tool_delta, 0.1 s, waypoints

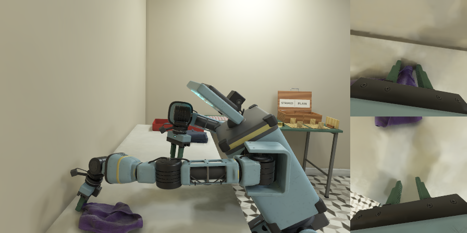R 13 398 1068, -10 99 -8, -63 0 78, 36. L -384 581 983, -43 90 6, 13 0 99, 39. Base. Camera 597, 0 19 98, 100 -3 0

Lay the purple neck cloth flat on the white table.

R500500500 L498498503501499500498 B500500500
